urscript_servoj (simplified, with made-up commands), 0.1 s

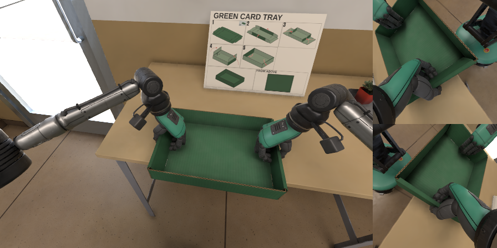R joints 46 42 -41 102 70 -92 -48, 455 -179 826, 0 -32 -95, 0 95 -32, 5, tips 16 40 123, 21 60 124, 4 61 123, -12 59 120, -27 65 109. L joints 58 43 -57 102 71 -88 -41, 454 153 827, 1 40 -92, 2 92 40, 31, tips 16 -27 123, 21 -73 125, 4 -73 125, -12 -71 122, -28 -70 109. Torso joints 233. Base. Head 10 40. Camera 141 15 1283, 66 14 -74, 18 -98 -2
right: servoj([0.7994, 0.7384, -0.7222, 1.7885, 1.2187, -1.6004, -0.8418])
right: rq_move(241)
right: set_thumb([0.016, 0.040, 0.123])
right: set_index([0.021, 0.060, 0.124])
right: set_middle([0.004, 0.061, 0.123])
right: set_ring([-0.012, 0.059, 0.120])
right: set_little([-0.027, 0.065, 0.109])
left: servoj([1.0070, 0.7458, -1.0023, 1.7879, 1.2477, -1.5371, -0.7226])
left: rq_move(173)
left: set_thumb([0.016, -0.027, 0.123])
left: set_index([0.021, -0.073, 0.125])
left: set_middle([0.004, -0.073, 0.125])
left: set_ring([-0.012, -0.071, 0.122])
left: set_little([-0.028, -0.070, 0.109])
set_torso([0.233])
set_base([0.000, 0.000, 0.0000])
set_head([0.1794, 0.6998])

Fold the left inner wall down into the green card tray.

right: servoj([0.8020, 0.7367, -0.7242, 1.7900, 1.2161, -1.6035, -0.8381])
right: rq_move(255)
right: set_thumb([0.018, 0.064, 0.112])
right: set_index([0.020, 0.049, 0.119])
right: set_middle([0.005, 0.059, 0.122])
right: set_ring([-0.012, 0.057, 0.119])
left: servoj([0.9728, 0.8100, -0.9676, 1.7910, 1.3371, -1.4573, -0.7901])
left: rq_move(222)
left: set_thumb([0.017, -0.040, 0.120])
left: set_index([0.020, -0.064, 0.123])
left: set_middle([0.004, -0.065, 0.123])
left: set_ring([-0.012, -0.070, 0.122])
left: set_little([-0.027, -0.070, 0.109])
set_torso([0.232])
set_base([0.000, 0.000, 0.0002])
set_head([0.1784, 0.6984])
